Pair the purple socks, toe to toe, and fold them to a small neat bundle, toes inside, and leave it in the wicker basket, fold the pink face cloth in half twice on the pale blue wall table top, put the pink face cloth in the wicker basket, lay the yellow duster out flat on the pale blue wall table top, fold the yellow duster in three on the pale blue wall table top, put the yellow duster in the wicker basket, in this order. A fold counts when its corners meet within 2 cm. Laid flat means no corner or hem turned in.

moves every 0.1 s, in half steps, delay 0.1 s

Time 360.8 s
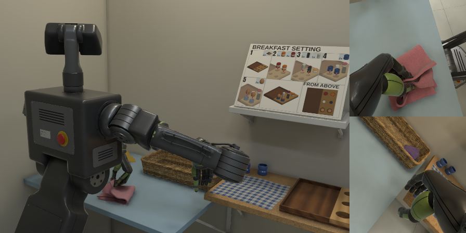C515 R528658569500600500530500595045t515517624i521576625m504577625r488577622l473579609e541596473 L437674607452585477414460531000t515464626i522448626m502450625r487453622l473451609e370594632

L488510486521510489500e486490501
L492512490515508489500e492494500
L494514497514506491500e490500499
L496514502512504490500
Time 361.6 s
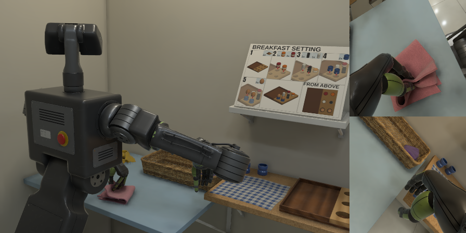C515 R528658569500600500530500595045t515517624i521576625m504577625r488577622l473579609e541596473 L435679608471596500410472533000t515464626i522448626m502449625r487453622l473451609e361593631

L498500509502502486500
L499500504501500496500
hold
hold
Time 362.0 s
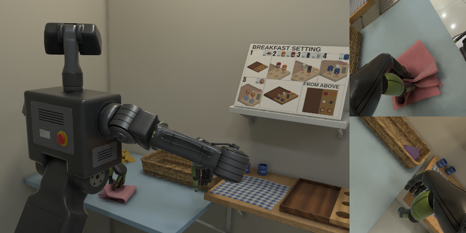C515 R528657569500600500530500595045t515517624i521576625m504577625r488577622l473579609e541596473 L436679610482598503407482534000t515464626i522448626m502449625r487453622l473451609e355593630

hold
hold
L503488497499502504500
L508480497498504511500
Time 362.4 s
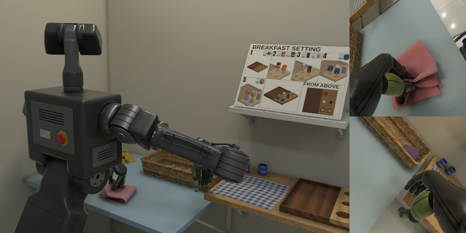C515 R528657569500600500530500595045t515517624i521576625m504577625r488577622l473579609e541596473 L436679610481598502408482534000t515464626i522448626m502449625r487453622l473451609e355593630

L513480501499508516500
L514484505497512519500
L515488508497512519500
L513492509496512516500
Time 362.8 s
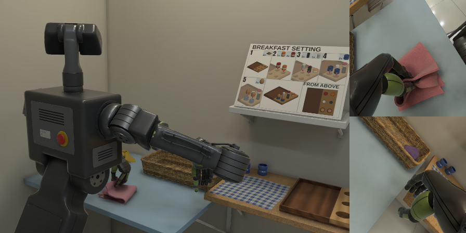C515 R528658569500600500530500595045t515517624i521576625m504577625r488577622l473579609e541596473 L439675611468595503414470541000t515464626i522448626m502450625r487453622l473451609e366591632

L506494505499508510500
L500496500
hold
hold
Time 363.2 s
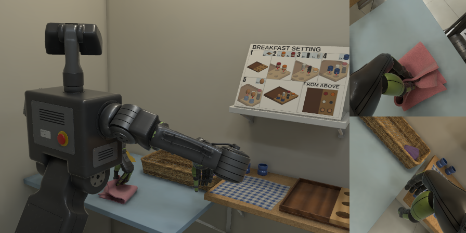C515 R528658569500600500530500595045t515517624i521576625m504577625r488577622l473579609e541596473 L439675612464593503417466544000t515464626i522448626m502450625r487453622l473451609e369591633

hold
L502498507
L506498514500502500500
L509498517
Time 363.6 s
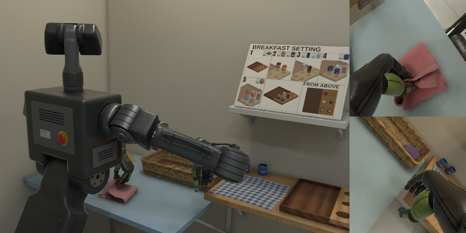C515 R528658569500600500530500595045t515517624i521576625m504577625r488577622l473579609e541596473 L440674613464593503417466544000t515464626i522448626m502450625r487453622l473451609e369591633

L506498517499502501500
L506498517
L506498514500502500500
hold
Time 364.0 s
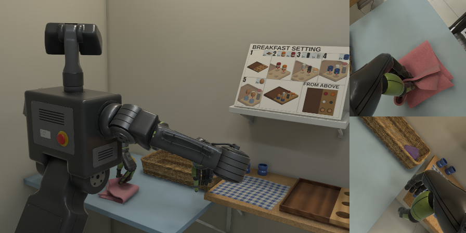C515 R528658569500600500530500595045t515517624i521576625m504577625r488577622l473579609e541596473 L442674617463593503418466546000t516464626i522448626m502450625r487453622l473451609e372591633

L499498501500502500500
hold
L499498499
hold
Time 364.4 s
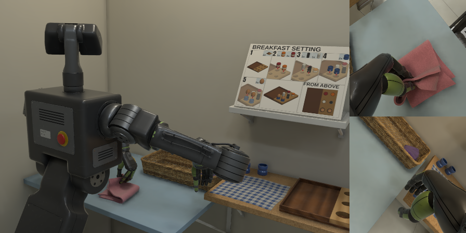C515 R528658569500600500530500595045t515517624i521576625m504577625r488577622l473579609e541596473 L442674617463593504418466547000t516464626i522448626m502450625r487453622l473451609e372591633

hold
hold
hold
L497498497
L492496490500494500500e496492502
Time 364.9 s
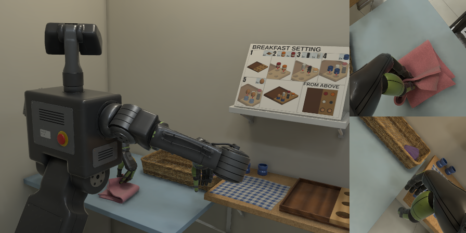C515 R528658569500600500530500595045t515517624i521576625m504577625r488577622l473579609e541596473 L442674617463593504418466547000t516464626i522448626m502450625r487453622l473451609e372591633

L489496482500488500500
L488496478500488500500
L485496478500488500500
L485498478503488500500
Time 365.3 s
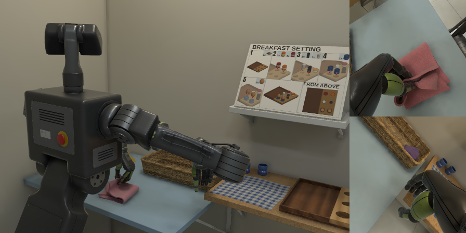C515 R528657569500600500530500595045t515517624i521576625m504577625r488577622l473579609e541596473 L440674613463593500415466539000t515464626i522448626m502450625r487453622l473451609e369590633

L485500478507488498500
L486502482511492497500
L489502485513496495500
L494500489508498497500
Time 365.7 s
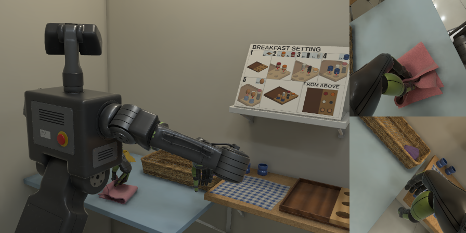C515 R528657569500600500530500595045t515517624i521576625m504577625r488577622l473579609e541596473 L438674610465594504412466532000t515464626i522448626m502450625r487453622l473451609e366590633

hold
hold
hold
L499498499
hold
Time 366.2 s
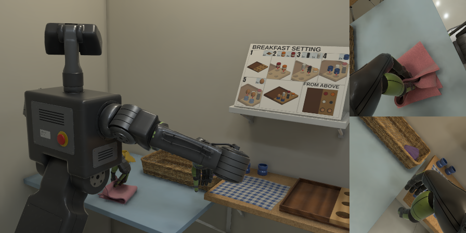C515 R528658569500600500530500595045t515517624i521576625m504577625r488577622l473579609e541596473 L437675609466594506411466530000t515464626i522448626m502450625r487453622l473451609e365590633

hold
L497492500490500502500
L496488502482500505500
L489494503489504503500
L484504499500510500500e494494500
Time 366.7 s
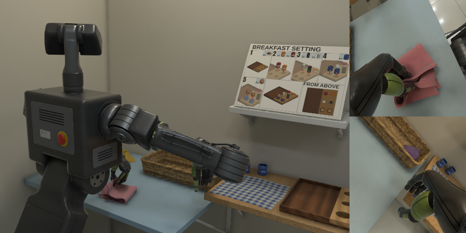C515 R528658569500600500530500595045t515517624i521576625m504577625r488577622l473579609e541596473 L437673609464593499412466533000t515464626i522448626m502450625r487453622l473451609e365589633

L486512498510510495500
L491514498514508491500
L494510497508504494500
L497502497504500498500
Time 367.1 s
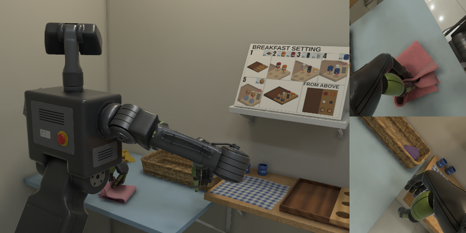C515 R528658569500600500530500595045t515517624i521576625m504577625r488577622l473579609e541596473 L435676609468594507413468537000t515464626i522448626m502450625r487453622l473451609e363589632

hold
hold
L500498506500508494500
L502500513499514489500
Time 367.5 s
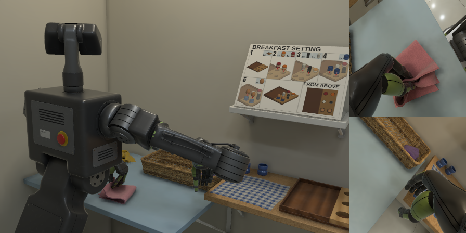C515 R528658569500600500530500595045t515517624i521576625m504577625r488577622l473579609e541596473 L435676609468595508413468537000t515464626i522448626m502450625r487453622l473451609e363590632

L502502515499514486500
L502502515499516486500
L501500514498516487500
L502500513498512487500
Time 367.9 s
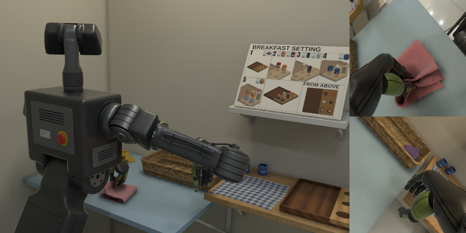C515 R528657569500600500530500595045t515517624i521576625m504577625r488577622l473579609e541596473 L436677613479597510416477548000t516464626i522448626m502450625r487453622l473451609e360590632

L502500507500508492500
L499500501
hold
hold
L497498500498506496500
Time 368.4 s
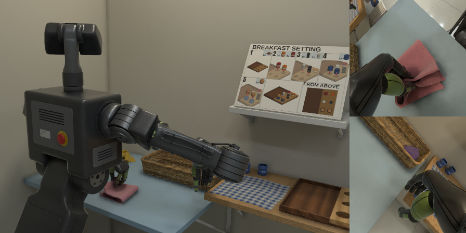C515 R528658569500600500530500595045t515517624i521576625m504577625r488577622l473579609e541596473 L437677614484598510417481553000t516464626i522448626m502450625r487453622l473451609e358591631

L496498502494514492500
L492498503491520489500
L492498503492522488500
L493500502494518489500
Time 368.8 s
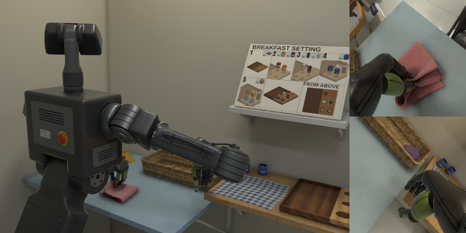C515 R528658569500600500530500595045t515517624i521576625m504577625r488577622l473579609e541596473 L436677614490599507422488561000t516464626i522448626m502450625r487453622l473451609e356592630

L496500502494514492500
hold
hold
hold
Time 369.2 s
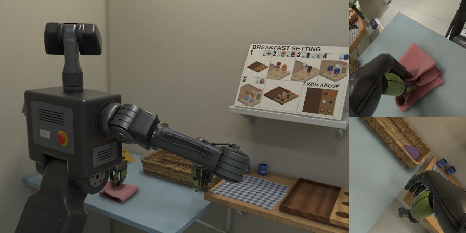C515 R528658569500600500530500595045t515517624i521576625m504577625r488577622l473579609e541596473 L436678615496600503428495569000t516464626i522447626m502450625r487453622l473451609e355594630

hold
hold
L507486493508496510500e522478512
L515472487514490518500
L525464482515488519500
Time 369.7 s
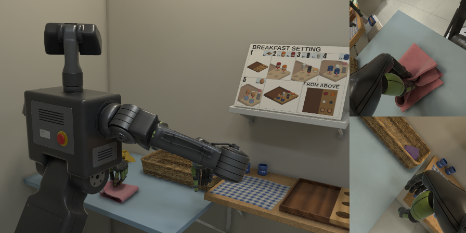C515 R528657570500600500530500595045t515517624i521576625m504577625r488577622l473579609e541596473 L436676614491599507427489567000t516464626i522447626m502450625r487453622l473451609e356592630

L529462480514488518500
L539458478510490512500
L547458475506490508500
L553462472503490503500
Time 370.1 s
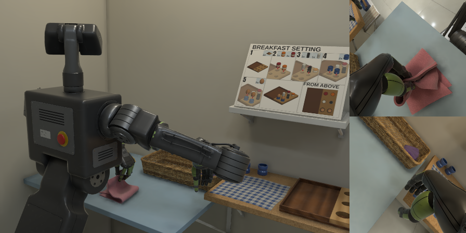C515 R528657569500600500530500595045t515517624i521576625m504577625r488577622l473579609e541596473 L445666610479596515423474558000t516464626i522448626m502450625r487453622l473451609e370584634

L558468469500492500500
L562478465499492499500e567494501
L565488464498492496500
L566502466500494497500
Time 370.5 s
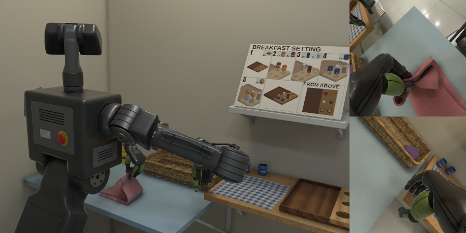C515 R528657569500600500530500595045t515517624i521576625m504577625r488577622l473579609e541596473 L457662603478597514419474553000t516464626i522448626m502450625r487453622l473451609e380583634

L564516466499496499500
L557526468500496500500
L547532472501496501500
L540536477503498503500
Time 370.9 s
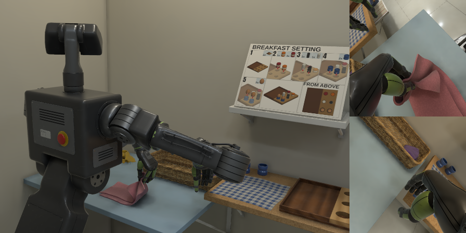C515 R529658569500600500530500595045t515517624i521576625m504577625r488577622l473579609e541596473 L472667595478597513417474550000t516464626i522448626m502450625r487453622l473451609e398588631

L534540480503500503500e554520479
L526536483503500503500
L521532486504500504500
L515530489
